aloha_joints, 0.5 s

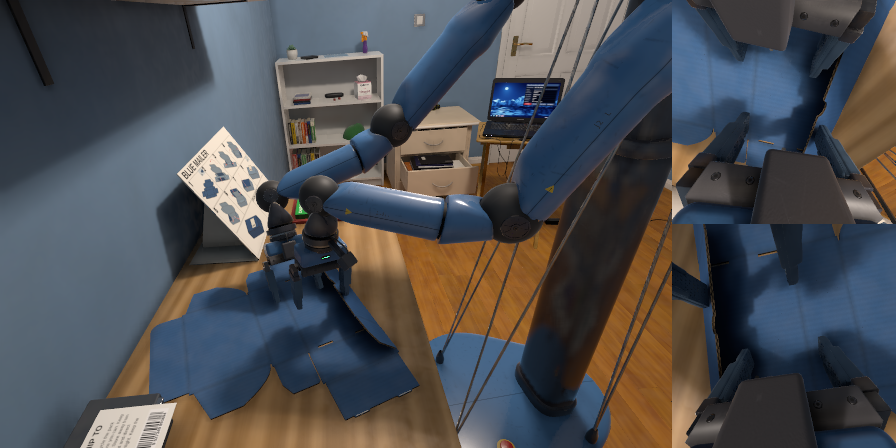R joints -8 37 37 31 -80 -104, 585 -26 20, -14 49 -86, 96 27 0, 93. L joints -21 19 80 -3 -96 -52, 534 50 62, 7 2 -100, -95 -29 -8, 94. Torso joints 694. Base. Camera 550 635 565, -9 -86 -50, -99 14 -7
[-0.369, 0.332, 1.402, -0.045, -1.676, -0.915, 1.00, -0.148, 0.653, 0.639, 0.540, -1.398, -1.822, 0.99, 0.694, 0.000, 0.000, 0.000]

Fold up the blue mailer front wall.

[-0.420, 0.061, 1.886, -0.124, -1.807, -0.900, 0.94, -0.152, 0.656, 0.612, 0.528, -1.381, -1.843, 1.00, 0.693, 0.000, 0.000, 0.000]
